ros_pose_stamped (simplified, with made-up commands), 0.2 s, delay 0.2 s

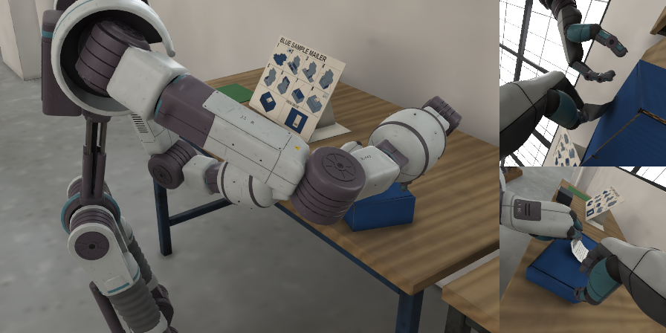R 718 -109 934, -1 0 -100, 2 100 0, 38, tips 21 29 153, 30 87 154, 6 87 154. L 646 4 941, 51 71 -49, -70 0 -72, 0, tips 22 -50 152, 25 -66 155, 9 -56 79. Base. Camera -28 -1406 1741, 22 86 -47, 97 -26 -2
right_pose: {position: {x: 0.7185, y: -0.1090, z: 0.9343}, orientation: {x: -0.009, y: -1.000, z: 0.001, w: 0.003}}
right_gripper: {position: 0.0378}
right_thumb: {thumb_x: 0.0212, thumb_y: 0.0289, thumb_z: 0.1527}
right_index: {index_x: 0.0298, index_y: 0.0870, index_z: 0.1544}
right_middle: {middle_x: 0.0059, middle_y: 0.0872, middle_z: 0.1542}
left_pose: {position: {x: 0.6462, y: 0.0038, z: 0.9412}, orientation: {x: -0.706, y: 0.497, z: -0.004, w: 0.505}}
left_gripper: {position: 0.0000}
left_thumb: {thumb_x: 0.0223, thumb_y: -0.0498, thumb_z: 0.1522}
left_index: {index_x: 0.0253, index_y: -0.0664, index_z: 0.1545}
left_middle: {middle_x: 0.0086, middle_y: -0.0555, middle_z: 0.0788}
base: {forward: 0.0000, left: 0.0000, turn_left: 0.000}

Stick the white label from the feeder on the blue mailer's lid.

right_pose: {position: {x: 0.7202, y: -0.0902, z: 0.9327}, orientation: {x: -0.009, y: -1.000, z: 0.000, w: 0.002}}
right_thumb: {thumb_x: 0.0210, thumb_y: 0.0288, thumb_z: 0.1527}
right_index: {index_x: 0.0298, index_y: 0.0875, index_z: 0.1542}
right_middle: {middle_x: 0.0059, middle_y: 0.0866, middle_z: 0.1542}
left_pose: {position: {x: 0.6393, y: 0.0039, z: 0.9161}, orientation: {x: -0.702, y: 0.543, z: 0.063, w: 0.456}}
left_thumb: {thumb_x: 0.0243, thumb_y: -0.0548, thumb_z: 0.1512}
left_index: {index_x: 0.0254, index_y: -0.0623, index_z: 0.1534}
left_middle: {middle_x: 0.0086, middle_y: -0.0552, middle_z: 0.0786}
base: {forward: -0.0001, left: 0.0000, turn_left: 0.000}
